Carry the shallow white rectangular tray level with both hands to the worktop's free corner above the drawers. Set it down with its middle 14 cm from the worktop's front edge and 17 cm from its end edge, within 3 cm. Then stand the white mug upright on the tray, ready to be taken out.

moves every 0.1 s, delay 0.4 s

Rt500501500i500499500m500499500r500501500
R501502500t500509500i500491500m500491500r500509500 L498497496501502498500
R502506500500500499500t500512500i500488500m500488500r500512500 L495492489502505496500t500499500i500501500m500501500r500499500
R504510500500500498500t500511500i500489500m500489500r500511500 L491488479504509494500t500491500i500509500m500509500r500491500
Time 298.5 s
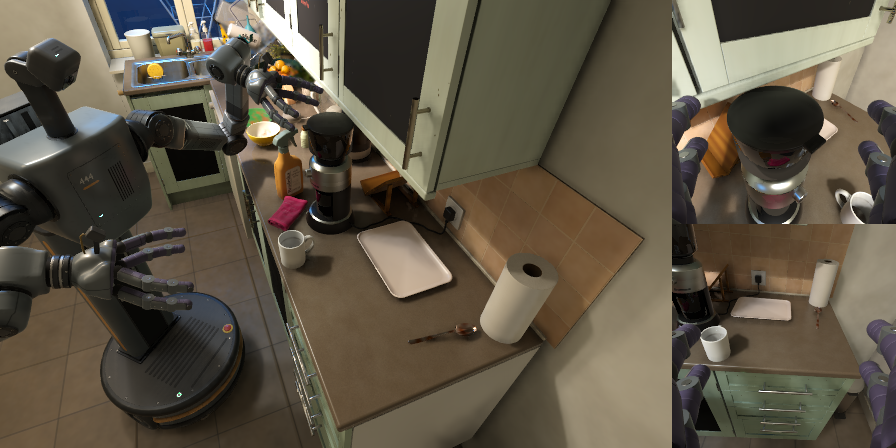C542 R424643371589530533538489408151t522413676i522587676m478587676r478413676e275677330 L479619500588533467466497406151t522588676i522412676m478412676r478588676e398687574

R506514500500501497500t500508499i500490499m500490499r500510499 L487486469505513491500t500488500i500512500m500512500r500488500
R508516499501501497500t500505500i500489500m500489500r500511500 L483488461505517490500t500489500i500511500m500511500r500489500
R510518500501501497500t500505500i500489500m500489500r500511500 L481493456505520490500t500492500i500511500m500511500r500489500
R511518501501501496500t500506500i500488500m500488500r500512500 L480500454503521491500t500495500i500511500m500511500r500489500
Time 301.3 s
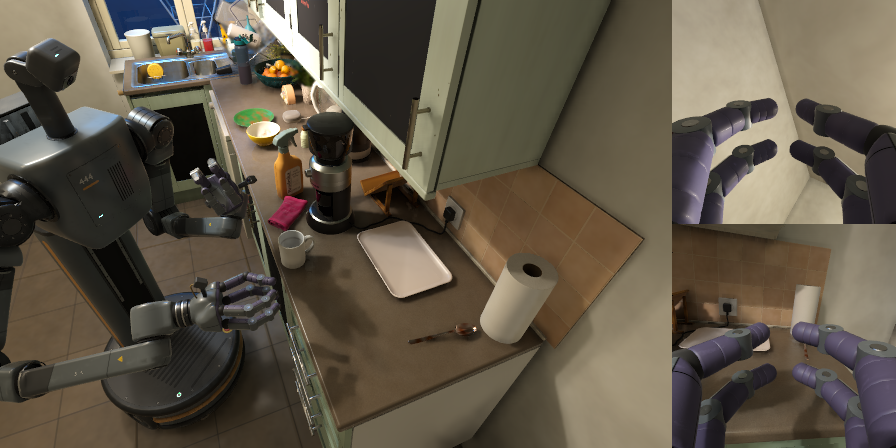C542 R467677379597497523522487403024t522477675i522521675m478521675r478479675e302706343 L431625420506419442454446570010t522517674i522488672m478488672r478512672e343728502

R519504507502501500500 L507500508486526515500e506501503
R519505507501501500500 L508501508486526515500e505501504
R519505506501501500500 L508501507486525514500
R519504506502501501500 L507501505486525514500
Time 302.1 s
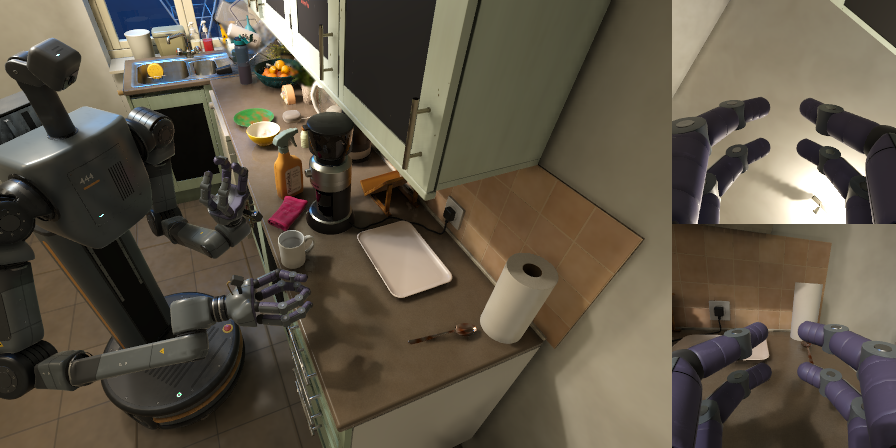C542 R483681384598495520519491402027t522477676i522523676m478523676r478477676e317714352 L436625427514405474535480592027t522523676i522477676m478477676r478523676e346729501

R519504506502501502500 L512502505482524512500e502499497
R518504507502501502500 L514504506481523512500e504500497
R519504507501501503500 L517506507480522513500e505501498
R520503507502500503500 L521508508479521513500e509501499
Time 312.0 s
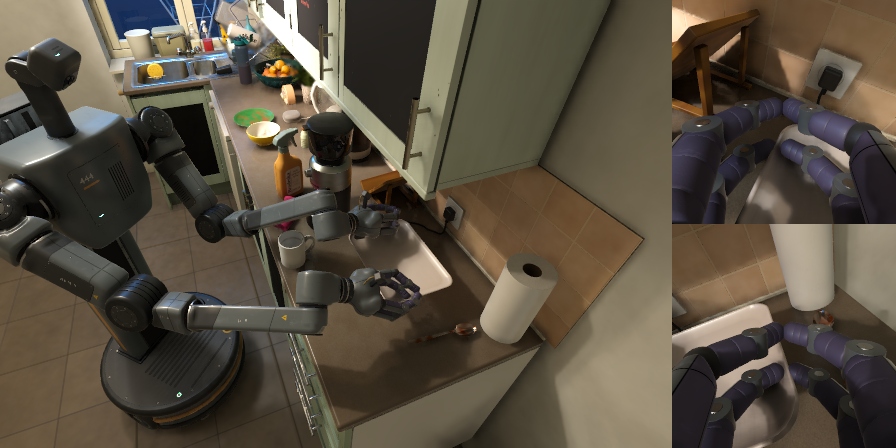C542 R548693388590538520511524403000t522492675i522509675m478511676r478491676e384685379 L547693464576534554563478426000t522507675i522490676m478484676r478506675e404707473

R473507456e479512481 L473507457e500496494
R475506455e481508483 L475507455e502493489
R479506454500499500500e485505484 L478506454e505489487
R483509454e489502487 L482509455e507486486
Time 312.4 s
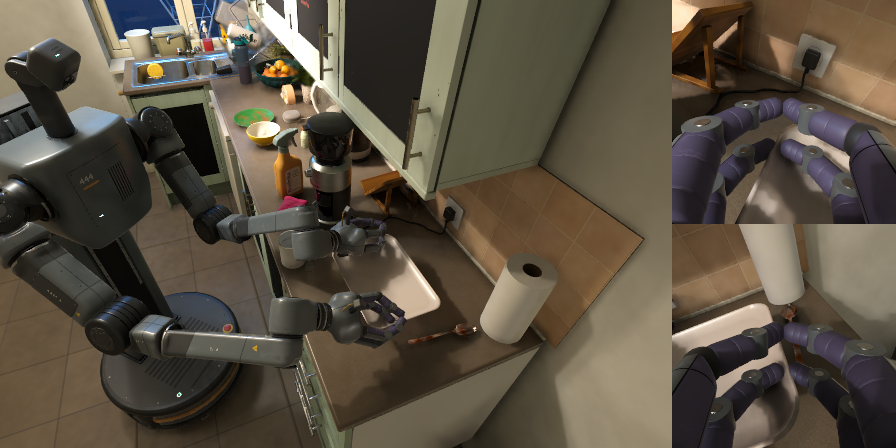C542 R534693367590538520511524403000t522492675i522509675m478512676r478491676e372694367 L532693443577534554563478426000t522507675i522490676m478484676r478506675e402708471

R486514458 L486514459e504485483
R490521468 L490521468e499489484
R494526478 L493525478e502493493
R497525489 L496525489e507497502
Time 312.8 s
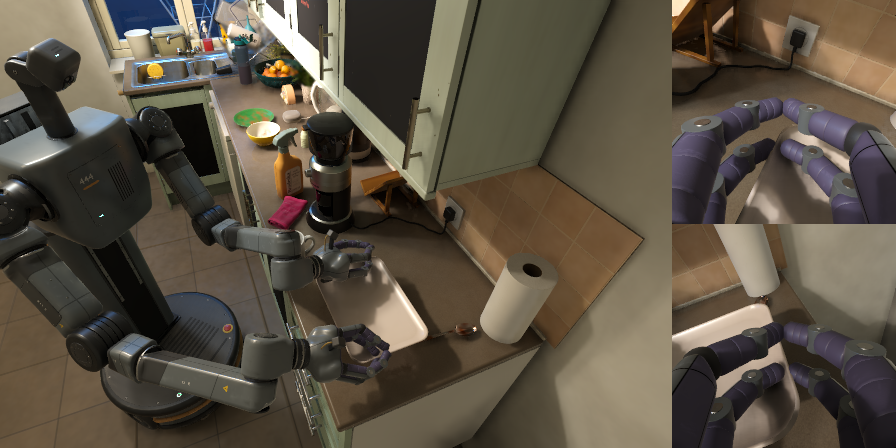C542 R524697347590538521512524404000t522492675i522509675m478512676r478491676e365697360 L522697423576534555563478426000t522507675i522490676m478484676r478506675e404703467

R499519497 L500520497e505499503
R499515500 L500515500e500501501
R499509500 L499509500e499501500
R499504499 L499505500e500501500
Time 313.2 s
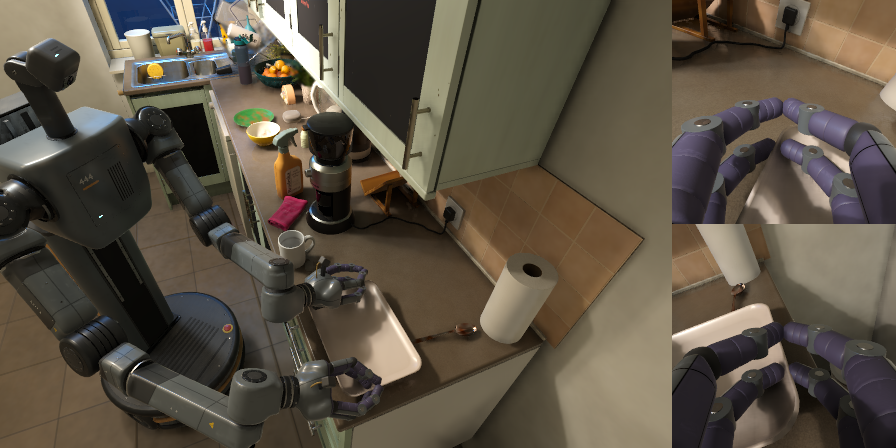C542 R521707336590538521512524404000t522492675i522509675m478512676r478491676e363698359 L519707412576534555563478426000t522507675i522490676m478484676r478506675e405700463

hold
hold
hold
hold
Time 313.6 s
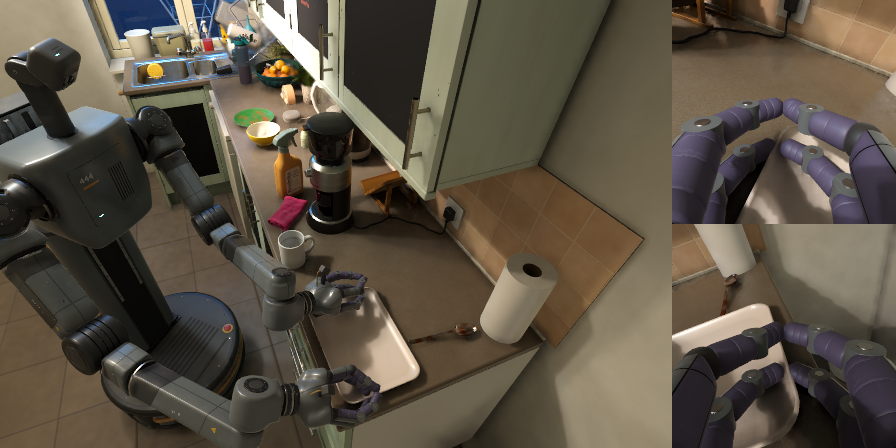C542 R521712336590538521512524404000t522492675i522509675m478512676r478491676e363699360 L519712412576534555563478426000t522507675i522490676m478484676r478506675e405700464

hold
L499499501
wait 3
Rt500501500i500499500m500496499r500502499 Lt500499499i500502499m500503499r500499499
Rt500495500i500505500m500502499r500496499 Lt500506500i500496500m500499500r500506500
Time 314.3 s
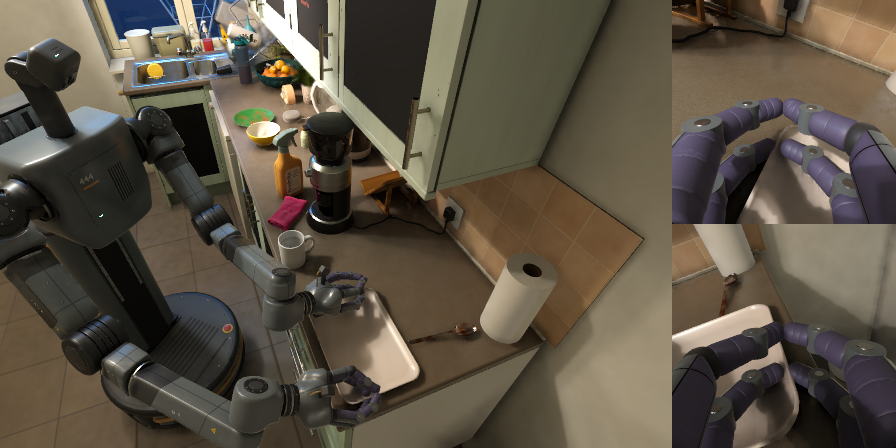C542 R521712336590538521512524404000t522492675i522509675m478512676r478491676e363699360 L519712412576535554563478426000t522507675i522490676m478485676r478506675e405700464

Rt500488501i500511501m500508500r500490500 Lt500513500i500489500m500495500r500513500
Rt500487501i500513501m500510500r500488501 Lt500514501i500488501m500493500r500515501
Rm500509501r500490501 Lr500511501
Rt500496500i500505500m500505500
Rr500498500 Li500498500
hold
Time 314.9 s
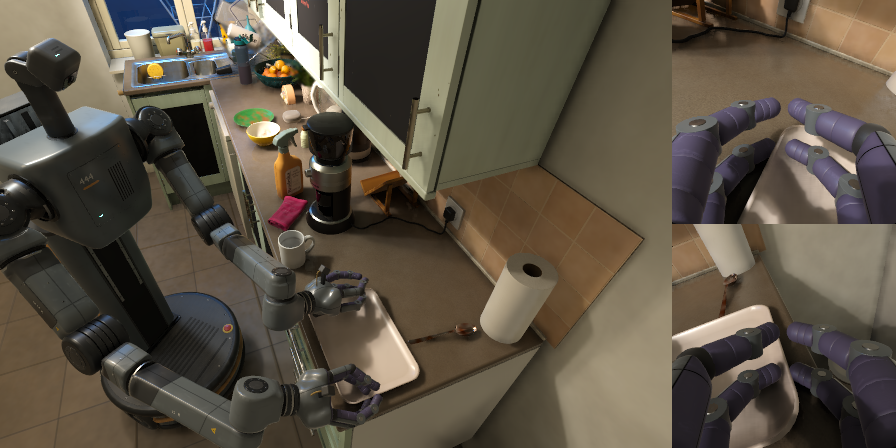C542 R521712336590538521512524404016t522482676i522517676m478518676r478483675e363699360 L519712412576534555563478426016t522518676i522482676m478481676r478517675e405700464

R500498500 L499496500
R500493500 L499488501
R500486498 L497477503500501501500
R499481496 L493466507500503502500
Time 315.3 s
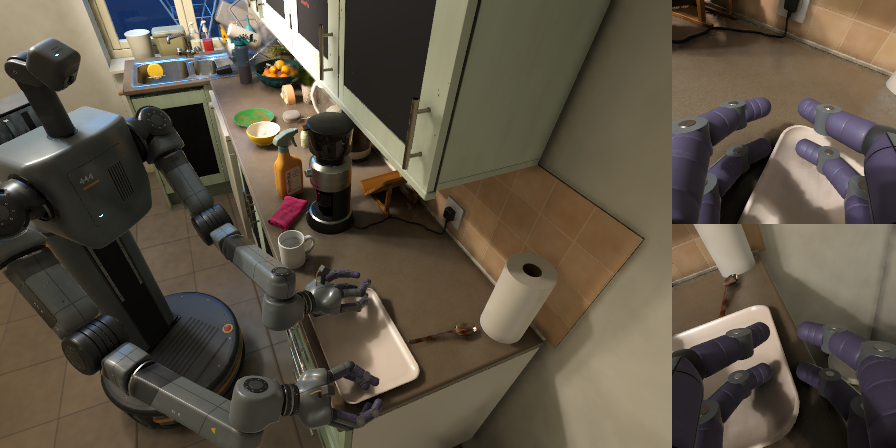C542 R521712336590538521512524404025t522478676i522522676m478522676r478478676e363699360 L519712412576534555563478426025t522522676i522478676m478478676r478522676e405700464

R498478493 L487460513501506505500t500508500i500492500m500492500r500508500e503511518
R498477490 L480458519502509508500t500517500i500484500m500484500r500516500e503515526
R498478487 L475461524503512509500t500523500i500477500m500477500r500524500e498518527
R497481484 L470465527503512509500t500526500i500473500m500474500r500527500e492518523
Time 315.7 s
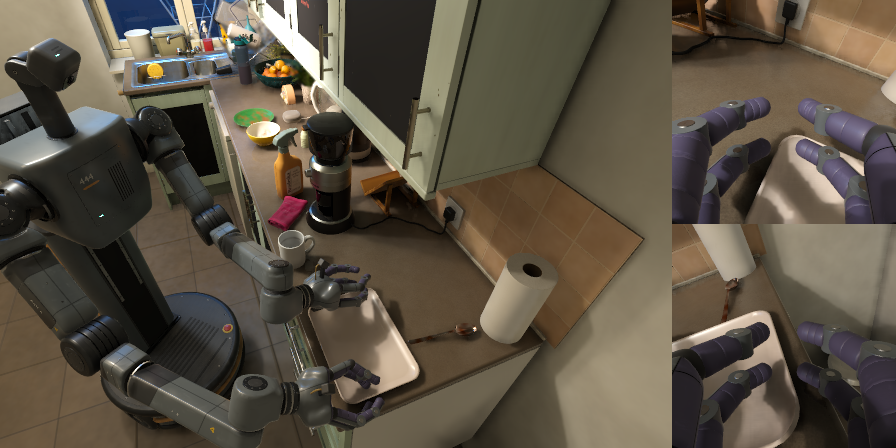C542 R521708335590538520512524404025t522478676i522522676m478522676r478478676e363698359 L518705413577535553562478425025t522522676i522478676m478478676r478522676e405701464

R497484482t500491500i500508500m500508500r500491500 L466470528503512509500t500526500i500472500m500472500r500528500e483519516
R497486481t500483500i500517500m500517500r500483500 L463476529503511509500t500520500i500478500m500478500r500522500e472519505
R497489481t500476500i500524500m500524500r500476500 L460483530502509508500t500512499i500487499e470518503
R497490480t500475500i500526500m500526500r500474500 L458489529502507507500e466517501
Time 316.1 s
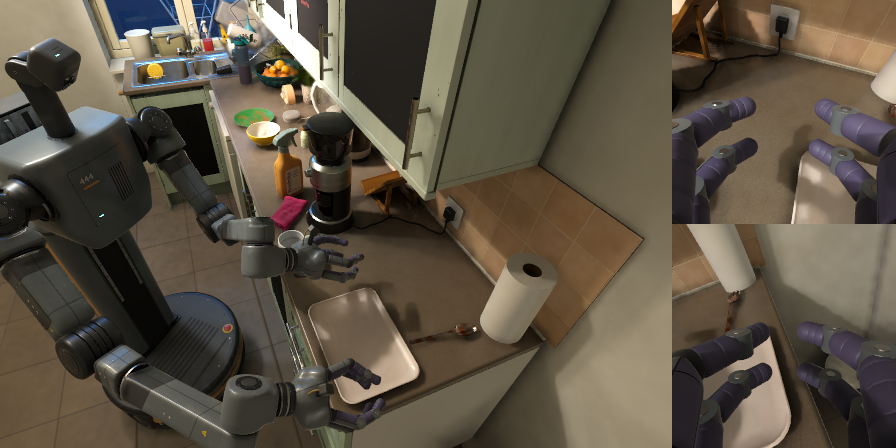C542 R520698329590538521512524404025t522478676i522522676m478522676r478478676e364694355 L507686423580544541550489414070t522545677i522456676m478456676r478544676e404709476

R497493481t500483500 L456496526502505505500e469516507
R497493482 L453503522502503504500e476515517
R497495483 L452511515501502503500e472515519
R498495485 L453519508501501502500e465515517
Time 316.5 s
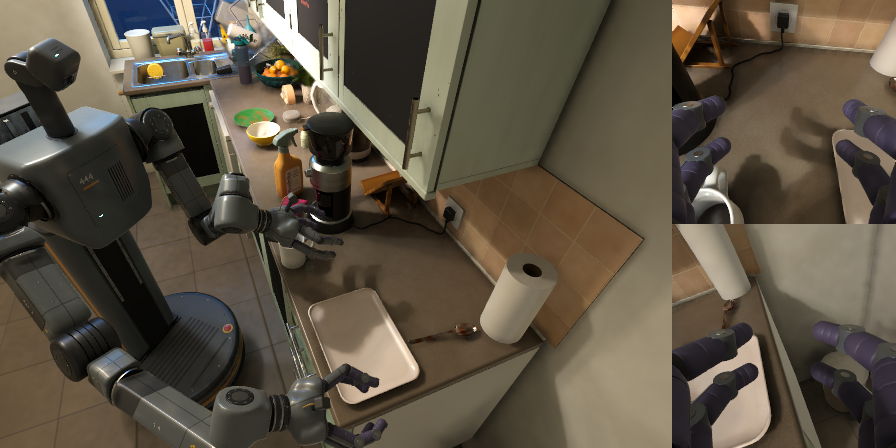C542 R519693322590538521512524404063t522458676i522540676m478541676r478460676e365690352 L492678434580552530537496407111t522565676i522435676m478435676r478565676e394716479

R498498488 L456523502501500502500e462512514
R498498490 L462525496e464509512
R499498493 L470523493e469506508
R499500496 L480518493
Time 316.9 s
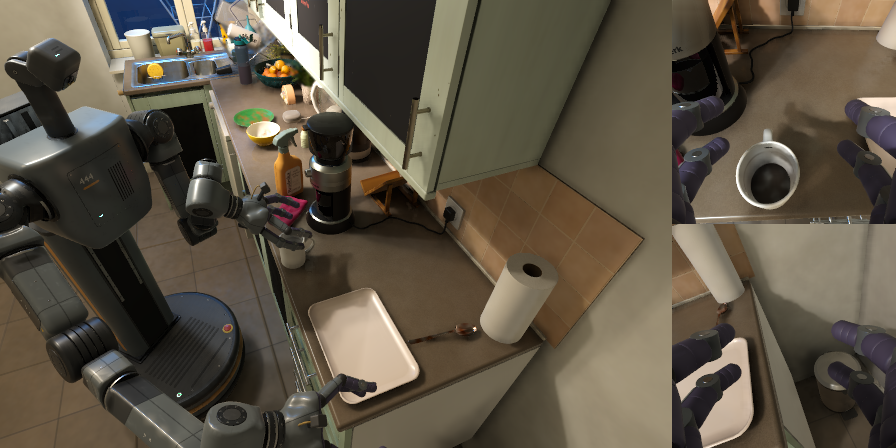C542 R517690314590538521512524404089t522445676i522554676m478554676r478446676e366686350 L472680442580555526531499405112t522566676i522434676m478435676r478566676e381723485

L489511495
R500500499
hold
hold
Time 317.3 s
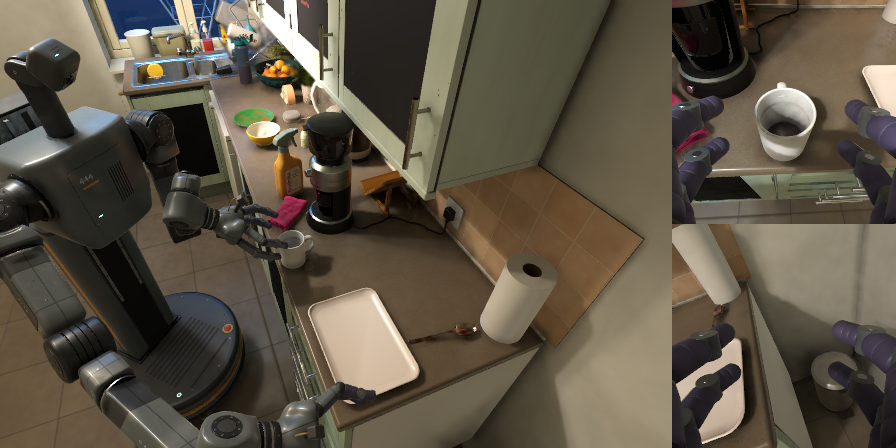C542 R517689310590538521512524404090t522445676i522554676m478554676r478445676e367684349 L456690441579556526531500405112t522566676i522434676m478435676r478566676e365728492

hold
hold
hold
R500501501 L500500500
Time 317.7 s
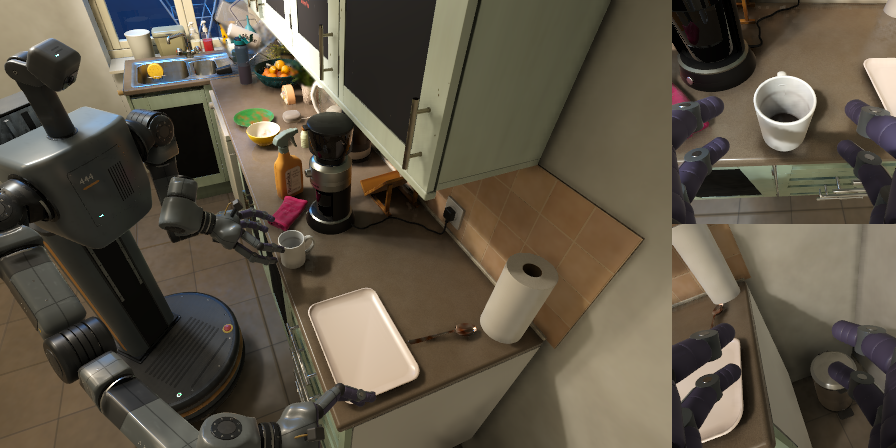C542 R516689310590538521512524404090t522445676i522554676m478554676r478445676e367684348 L455692440579556526532500405112t522566676i522434676m478435676r478566676e363728493

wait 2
L500500500
hold
L501501500
L505505501
L511510504t500497500i500503500m500503500r500497500e489501501
L517516506t500493500i500505500m500505500e488501503
L521521507t500493500i500504500m500503500r500498500
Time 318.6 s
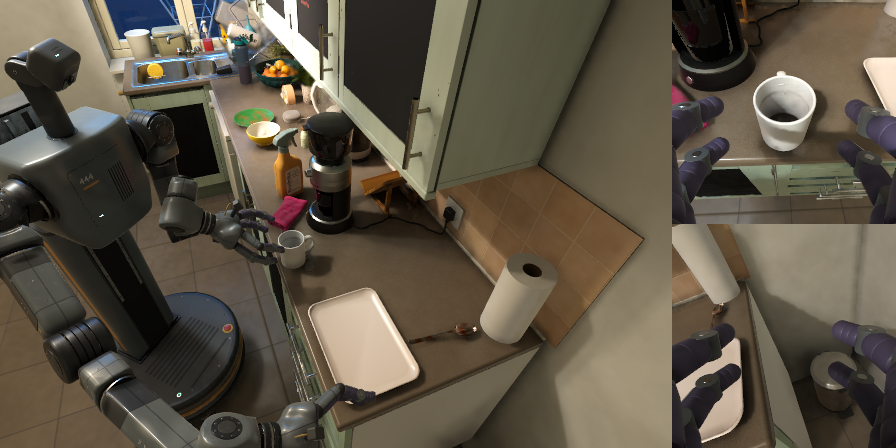C542 R516690310590538521512524404090t522445676i522554676m478554676r478445676e367684348 L455692440579556526532500405112t522566676i522434676m478435676r478566676e363728493

L522521508t500496500i500505500m500505500r500496500
L519519507t500495500i500506500m500505500r500492500
L514513505t500500501r500496500
L509509503t500499500i500505500m500505500r500496500
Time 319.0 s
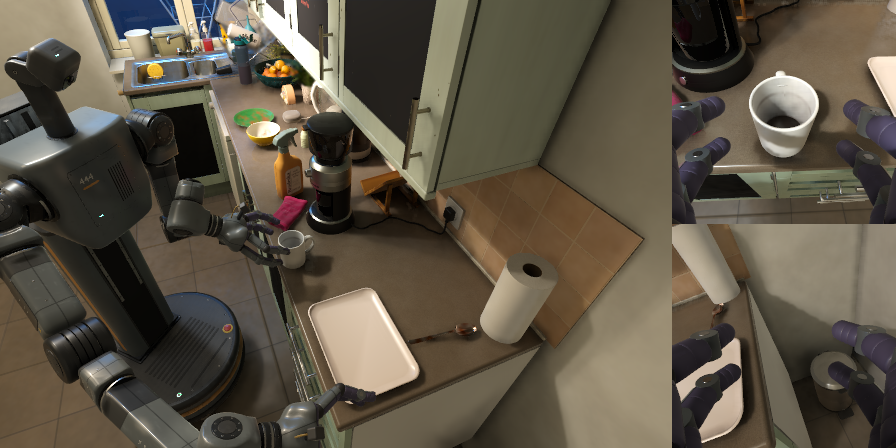C542 R516690310590538521512524404090t522445676i522554676m478554676r478445676e367684348 L460698442579556526532500405105t522561676i522437676m478438676r478563676e360729494

L504504502t500499500r500496500
hold
Lt500497500
Li500507500m500506500r500495500
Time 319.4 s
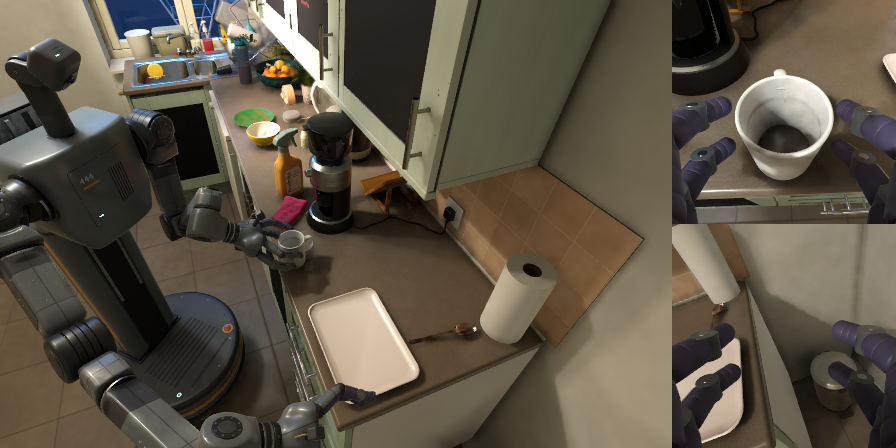C542 R517690310590538521512524404090t522445676i522554676m478554676r478445676e367684348 L468705444578556527532500405095t522557676i522443676m478442676r478558676e360729496

Li500504500m500503500r500497500
L500500500t500496500i500505500m500505500r500496500
Lt500495500i500505500m500505500r500495500
Lt500495500i500505500
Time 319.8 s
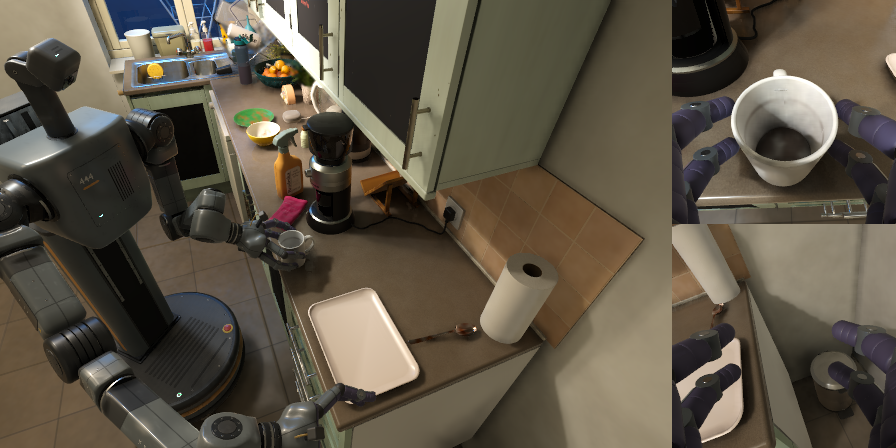C542 R516690310590538521512524404090t522445676i522554676m478554676r478445676e367684348 L469706445579556526532500405091t522556676i522445676m478445676r478555676e360729497

Lt500495500i500505500m500505500r500495500
Lt500495500i500505500m500505500r500495500
Lt500495500i500505500m500505500r500495500
Lt500495500i500505500m500500499r500500499
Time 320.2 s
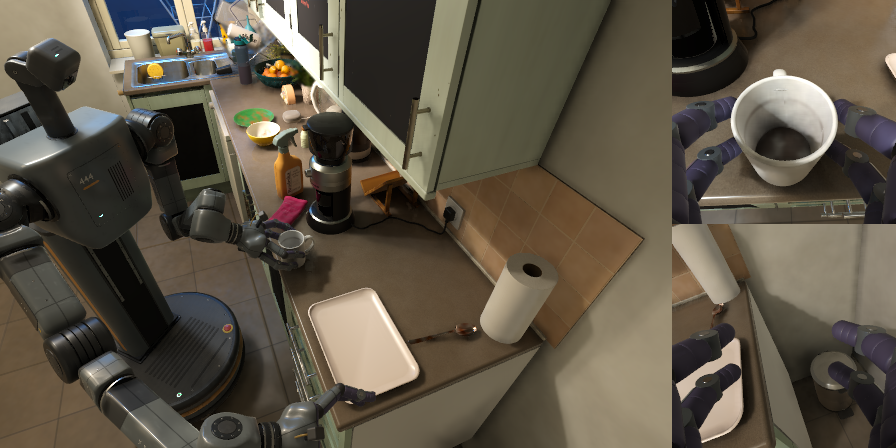C542 R516690310590538521512524404090t522445676i522554676m478554676r478445676e367684348 L469706445579556526532500405082t522552676i522451676m478450676r478550676e360729497

Lt500495500i500499500m500499500
Li500506499m500507499r500493499
Lt500489498i500518497m500519497r500481497
Lt500482496i500529494m500530494r500472495
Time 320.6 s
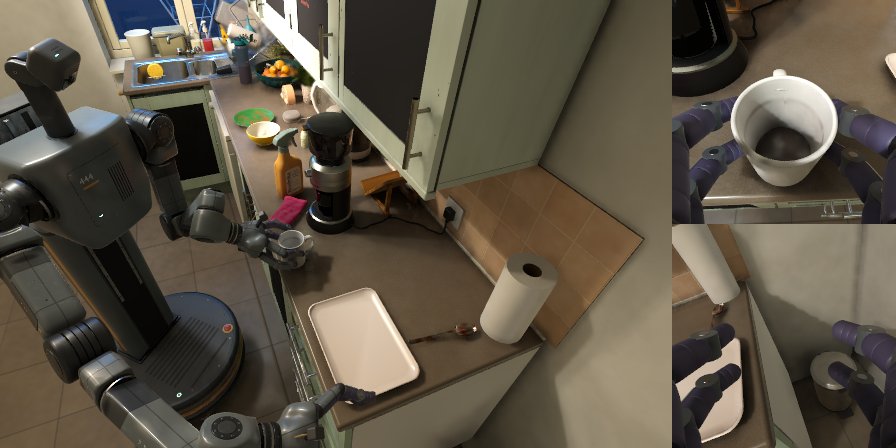C542 R516690310590538521512524404090t522445676i522554676m478554676r478445676e367684348 L469706445579556526532500405069t522545676i522457676m478454676r478547676e360729497

Lt500481496i500530493m500531493r500471494
Lt500481496r500471494
Li500528493
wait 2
L500490500
L500481500
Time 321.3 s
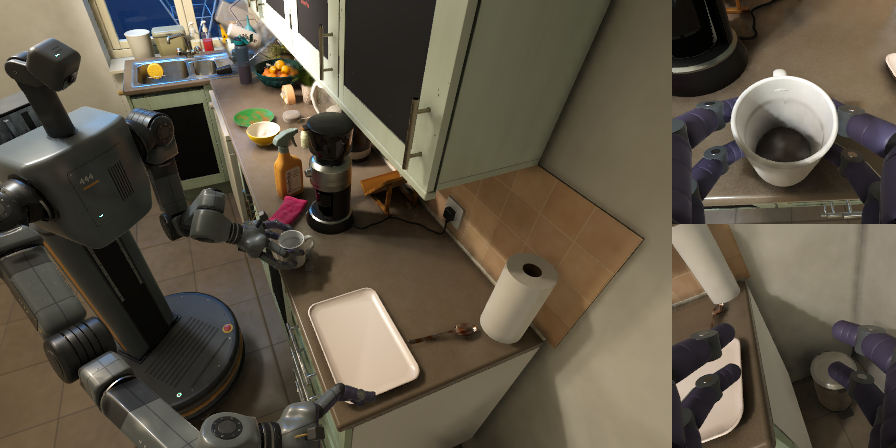C542 R516690310590538521512524404090t522445676i522554676m478554676r478445676e367684348 L469706445579556526532500405065t522542676i522459676m478456676r478545675e360729497

L499478500
L499480500
L500487500
hold
hold
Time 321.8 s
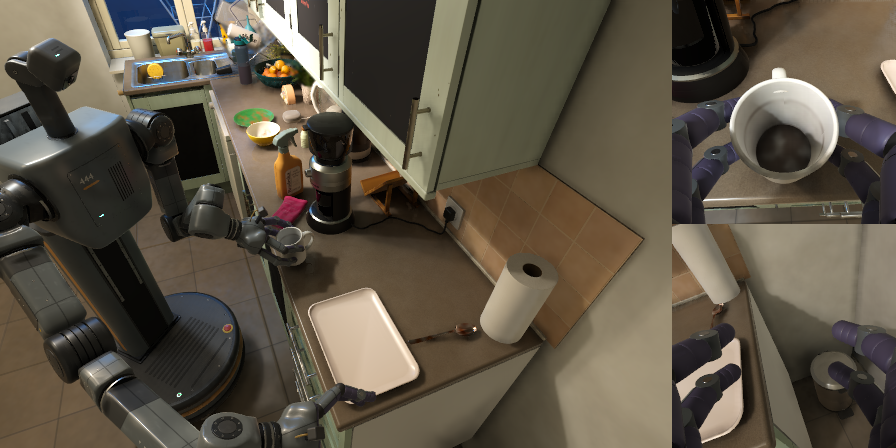C542 R517690310590538521512524404090t522445676i522554676m478554676r478445676e367684348 L469701445579556526532500405062t522541676i522460675m478456676r478545675e361729495

hold
L504498493e508499498
L510497484500501500500e520497495
L518496474500502500500e531494491
L524496467500503500500e538491488
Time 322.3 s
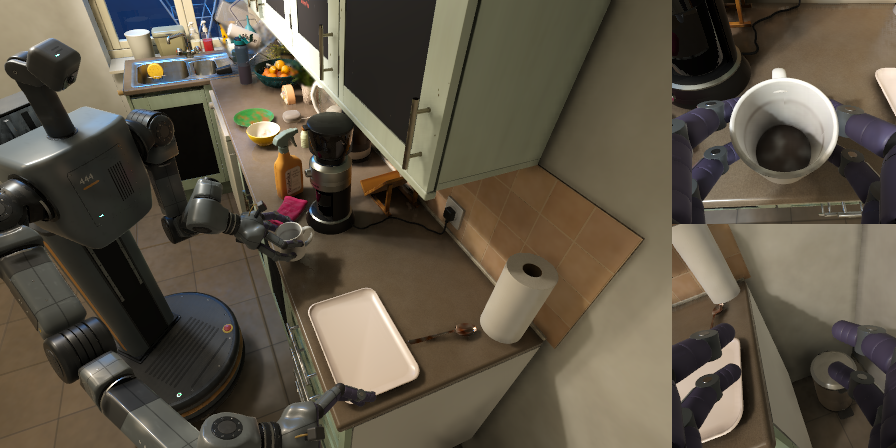C542 R517690310590538521512524404090t522445676i522554676m478554676r478445676e367684348 L469697444579556526532500405062t522541676i522460675m478456676r478545675e363728492

L527495462500503500500e541487486
L529495459500503500500e535485480
L529495458499503500500e526483474
L529496457499504500500e526482477
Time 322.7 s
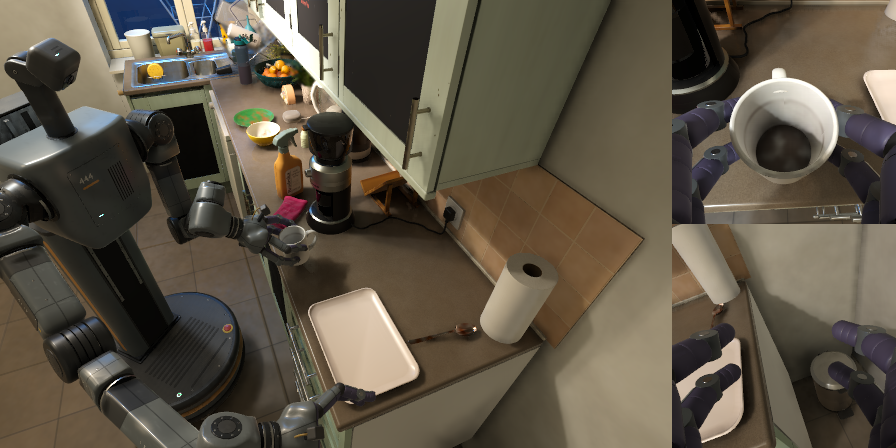C542 R516690310590538521512524404090t522445676i522554676m478554676r478445676e367684348 L473696438579556525530500405062t522541675i522460675m478456676r478545675e371726489

L529496457499505499500e525480479
L530498457499505499500e526478481
L530499457499505500500e524476480
L530499458500505500500e519476478
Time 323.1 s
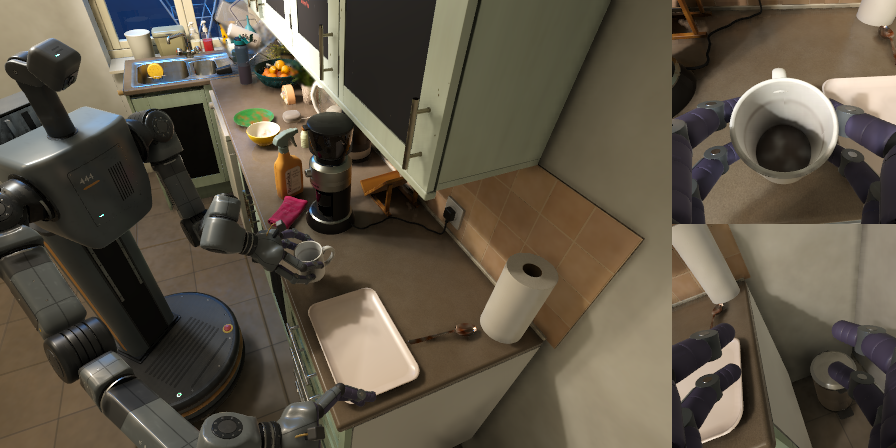C542 R517690310590538520512524404090t522445676i522554676m478554676r478445676e367684348 L486694420580556523527501404062t522541675i522460675m478456676r478545675e386720480

L529501457499506500500e515476477
L528504458499506499500e514475479
L527508460499507499500t500484496r500470493
L525511463499507500500
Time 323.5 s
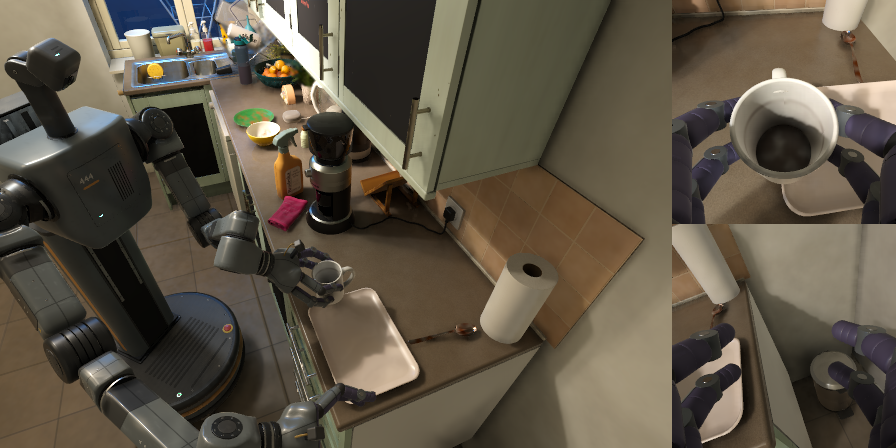C542 R517690310590538520512524404090t522445676i522554676m478554676r478445676e367684348 L501694399581556518521501402062t522541675i522460675m478456676r478545675e400707467

L518515473499505500500
L510517483499504499500e508492499
L504515493e509499506
L501510499e507501507
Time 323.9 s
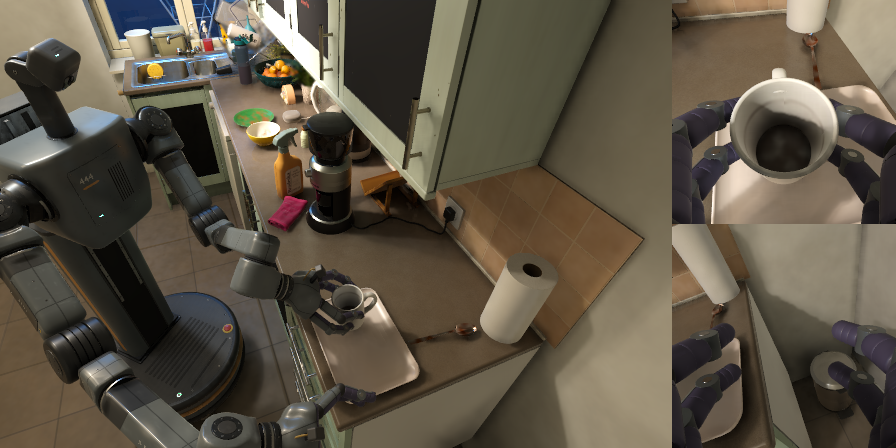C542 R517690310590538520512524404090t522445676i522554676m478554676r478445676e367684348 L514697380582556512513501401062t522541675i522460675m478456676r478545675e406695458

L500505500
hold
hold
hold
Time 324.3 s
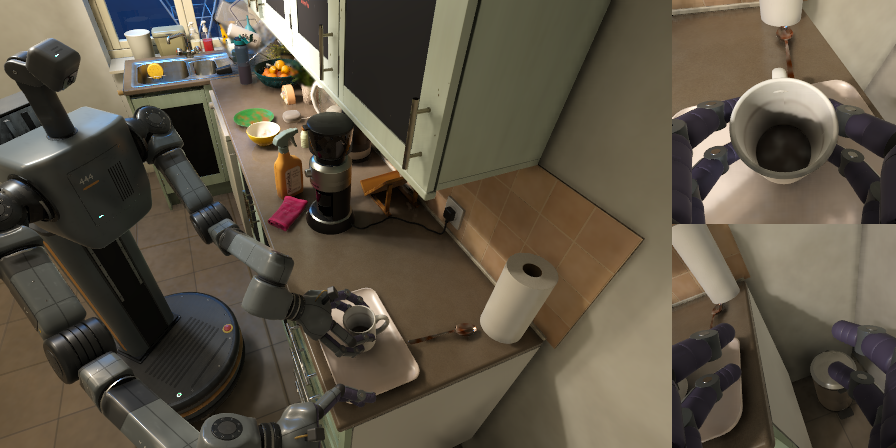C542 R517690310590538521512524404090t522445676i522554676m478554676r478445676e367684348 L518703374583556508510500400062t523540675i522460675m478456676r478545675e408692458

L500502501
Lt500488498i500521496m500522496r500478496
Lt500496499i500507499m500508499r500492499
Lt500501500i500499500m500499500r500501500
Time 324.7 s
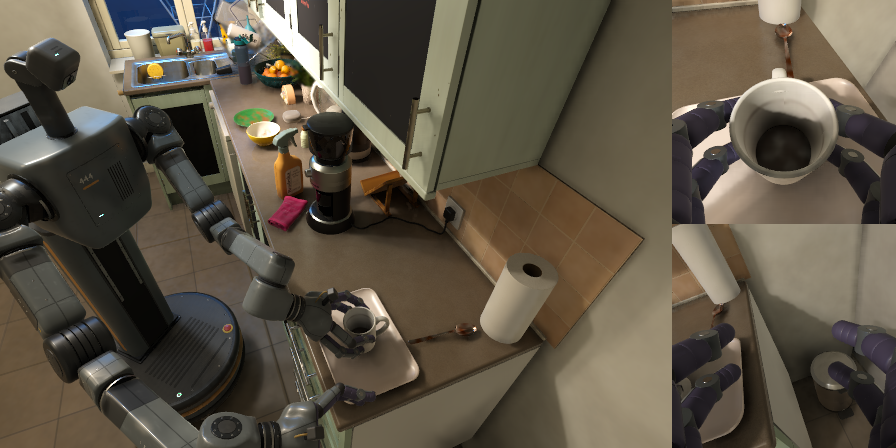C542 R516690310590538521512524404090t522445676i522554676m478554676r478445676e367684349 L518704374583556507509500400062t523540675i522460675m478456676r478545675e409692459

Lt500502500i500498500m500498500r500502500
Lt500503500i500497500m500497500r500503500
Lt500504500i500496500m500496500r500503500
Lt500513500i500487500m500488500r500511500
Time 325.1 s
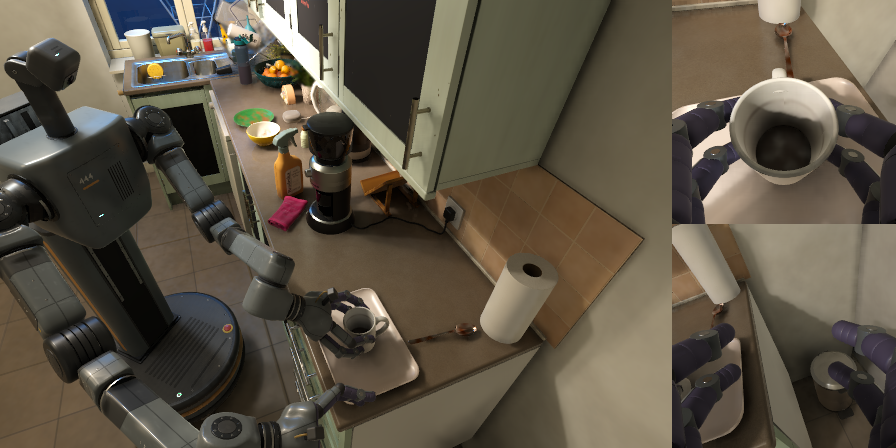C542 R516690310590538521512524404090t522445676i522554676m478554676r478445676e367684348 L518704374583556507509500400063t523541675i522459676m478456676r478545675e409692459

Lt499511500m500491500r500508500
Lm500494500r500505500
Li500497500m500499500
L499499500t500503500i500496500m500497500r500503500
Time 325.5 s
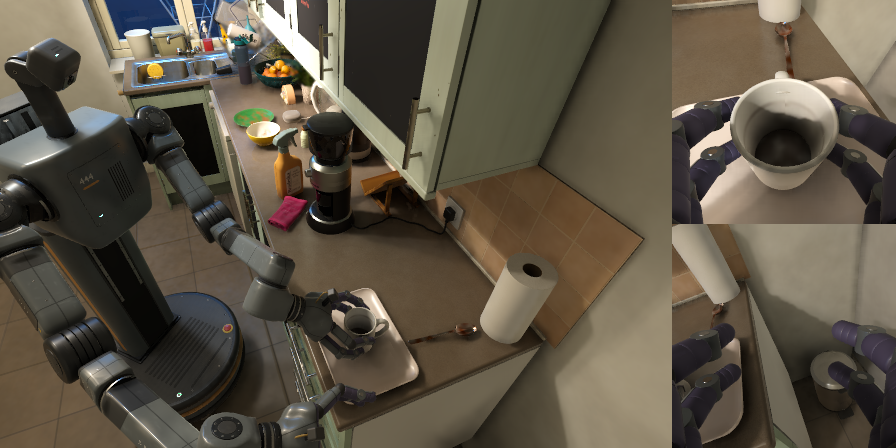C542 R516690310590538521512524404090t522445676i522554676m478554676r478445676e367684348 L518704374583556507509500400072t523546675i522455676m478452676r478549675e409693459

L494494500t500507500i500493500m500493500r500507500
L488488499
L480480498
L474473497i500498500
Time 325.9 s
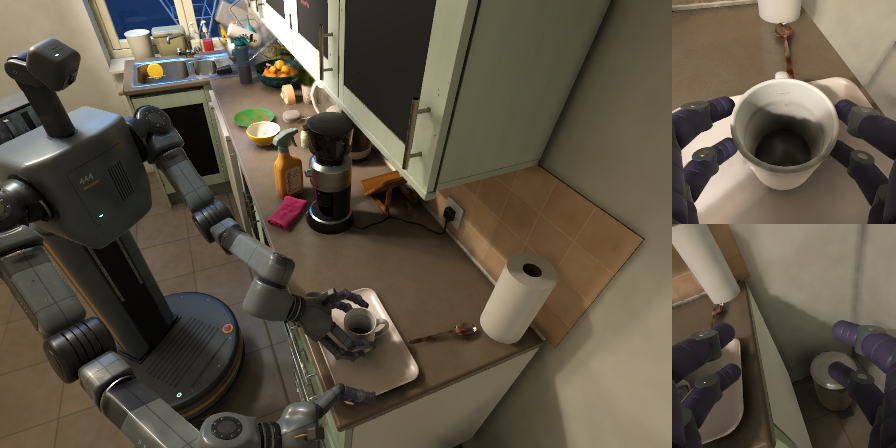C542 R516690310590538521512524404090t522445676i522554676m478554676r478445676e367684348 L518704374583556507509500400092t522556675i522445676m478444676r478556675e409693459

L470467497e496500495
L469464497e503496498
L472466497e509492500
L476471498e506492497
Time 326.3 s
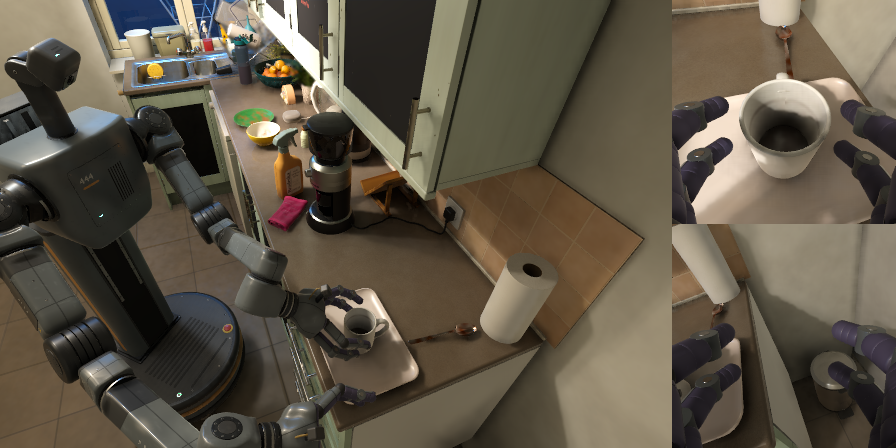C542 R517690310590538521512524404090t522445676i522554676m478554676r478445676e367684348 L513700373583556507509500400104t522562675i522438676m478438676r478562675e407694459

L483478499e502493495
L488485499
L494492499
hold
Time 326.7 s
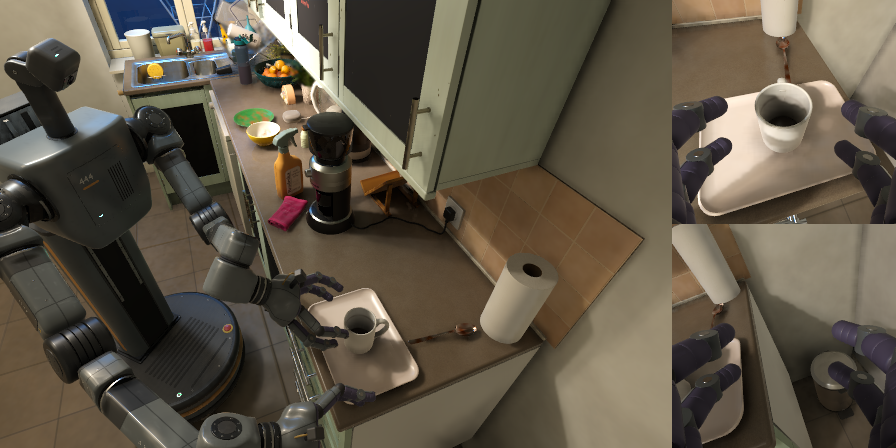C542 R516690310590538521512524404090t522445676i522554676m478554676r478445676e367684348 L500685372583555507509499400105t522562675i522438676m478437676r478562675e408693458

hold
hold
hold
hold
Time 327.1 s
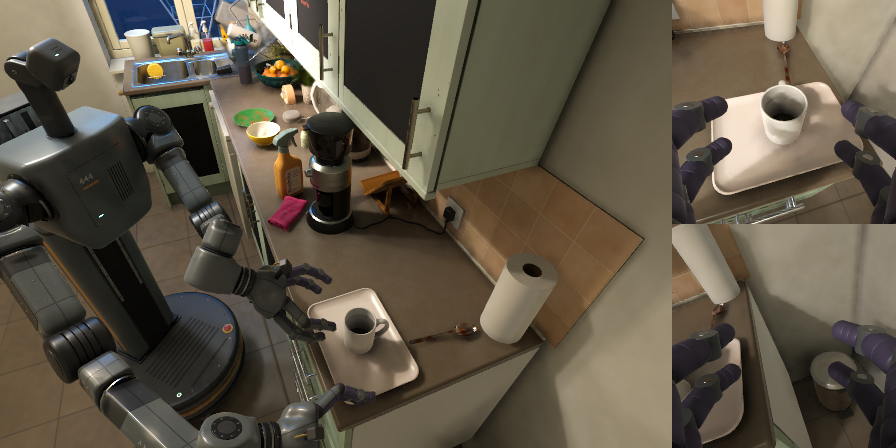C542 R516690310590538521512524404090t522445676i522554676m478554676r478445676e367684348 L494678372583556507509500400105t522562675i522438676m478437676r478562675e408692457

hold
hold
hold
hold
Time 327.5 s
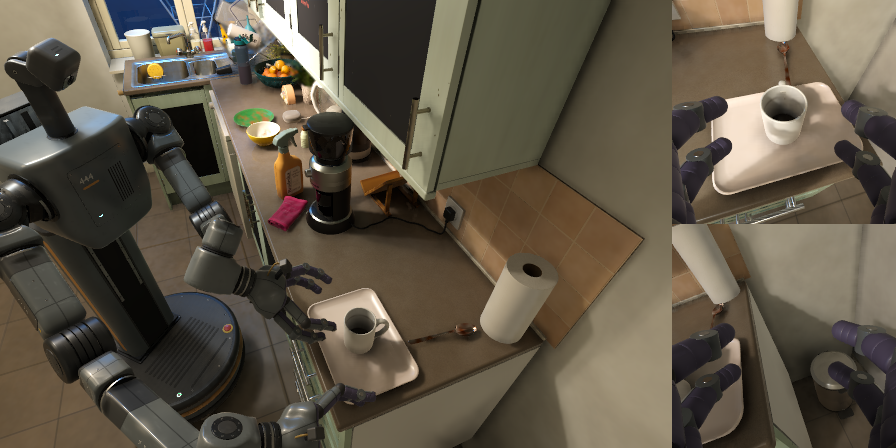C542 R516690310590538521512524404090t522445676i522554676m478554676r478445676e367684348 L494678372583556507509500400105t522562675i522438676m478437676r478562675e408691457

hold
hold
hold
hold
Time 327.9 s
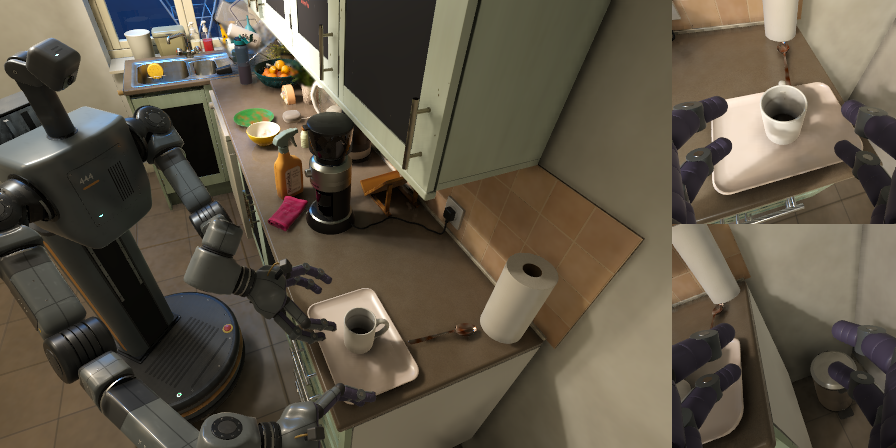C542 R516690310590538521512524404090t522445676i522554676m478554676r478445676e367684348 L494678372583556507509500400105t522562675i522438676m478437676r478562675e408691457

done
